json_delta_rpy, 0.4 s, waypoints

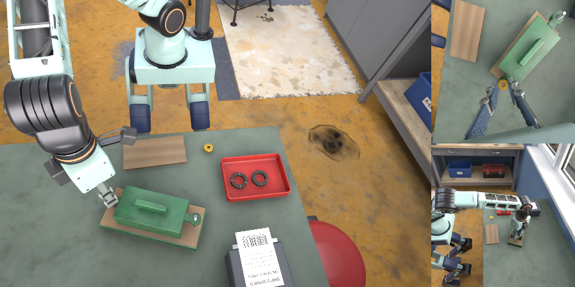R 556 -139 112, 1 0 -100, 83 56 1, 25. Base. Camera 798 15 660, -53 15 -84, 13 99 9

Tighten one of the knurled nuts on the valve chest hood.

{"arm": {"position": {"x": -0.3, "y": 0.9, "z": 0.0}, "rotation": {"roll": 0.0, "pitch": 0.0, "yaw": -51.5}, "grip": 0.00}, "base": {"forward": -0.1, "left": 0.0, "turn_left": 0.0}}
